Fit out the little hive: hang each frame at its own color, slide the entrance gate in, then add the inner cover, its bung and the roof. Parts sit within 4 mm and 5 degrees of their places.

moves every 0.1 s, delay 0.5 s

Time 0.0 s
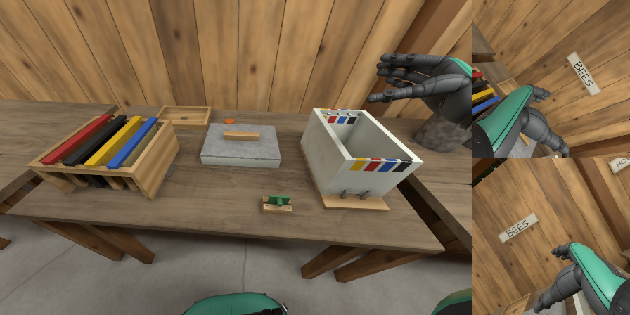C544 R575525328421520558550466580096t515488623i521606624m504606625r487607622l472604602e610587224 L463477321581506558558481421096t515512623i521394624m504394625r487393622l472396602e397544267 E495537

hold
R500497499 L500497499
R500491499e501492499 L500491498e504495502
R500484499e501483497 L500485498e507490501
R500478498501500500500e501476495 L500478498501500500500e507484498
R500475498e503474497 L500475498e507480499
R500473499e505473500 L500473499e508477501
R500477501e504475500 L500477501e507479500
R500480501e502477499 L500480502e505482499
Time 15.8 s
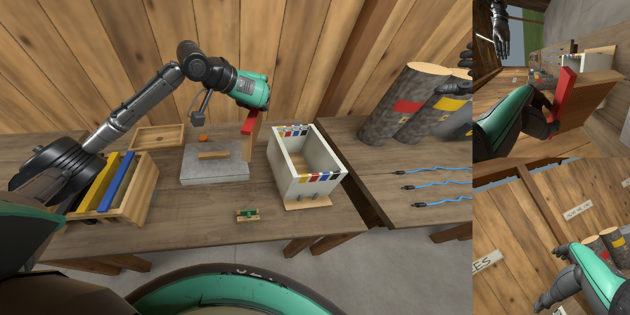C548 R601525321438520576569466565096t515488623i521606624m504606625r487607622l472604602e611583206 L526562350517572567403499526010t516471624i515437625m506455563r490457556l478459551e427562301 E510547

L533506495501491499500
L522504495501494499500
L511502497
hold
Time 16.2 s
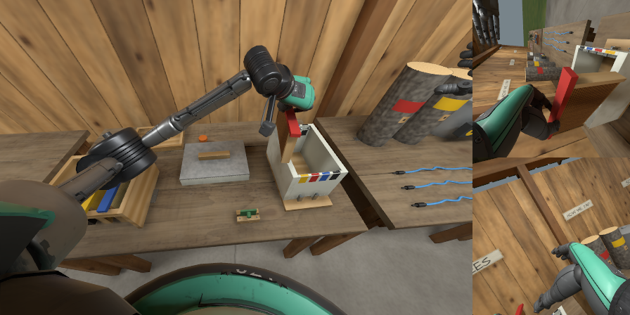C548 R601525321438520576569467565096t515488623i521606624m504606625r487607622l472604602e611583206 L548564351503572569400499505010t515471624i515437625m506455563r490457556l478459551e448562305 E510547

hold
hold
hold
L501498499500499500500
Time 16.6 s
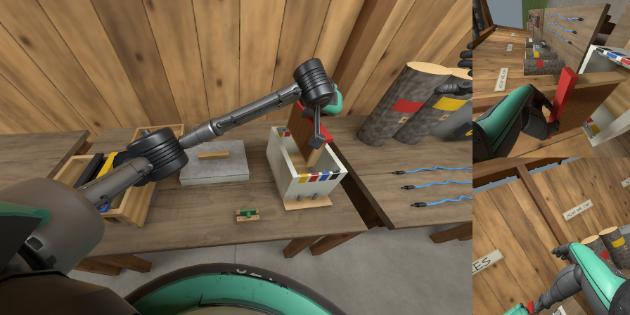C548 R601525321438520576569467565096t515488623i521606624m504606625r487607622l472604602e610583206 L563567350492571570401499489010t515471624i515437625m506455563r490457556l478459551e464561304 E510547

L501499499
L501503499
L502509499500500501500
L502518499
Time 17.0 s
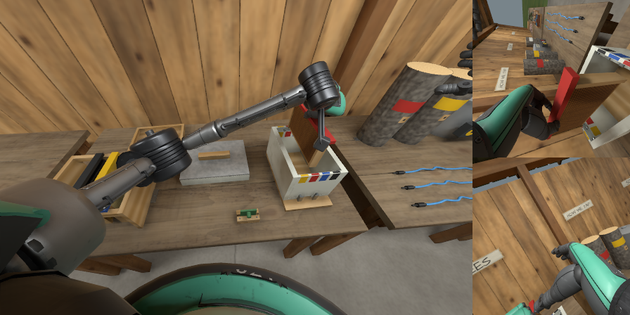C548 R601525321438520576569466565096t515488623i521606624m504606625r487607622l472604602e611583206 L564567349492571570401500489010t515471624i515437625m506455563r490457556l478459551e465561304 E510547

L501528499500500501500
L500537500
L500541500
L499538499
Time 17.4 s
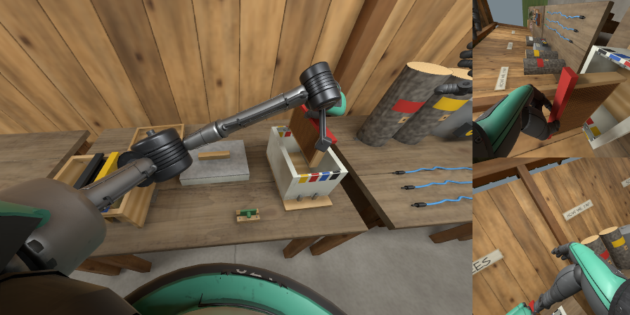C548 R601525321438520576569466565096t515488623i521606624m504606625r487607622l472604602e610583206 L564569349491571570401499488010t515471624i515437625m506455563r490457556l478459551e466561303 E510547

L499532499
L499523499
L499515499
L500508499
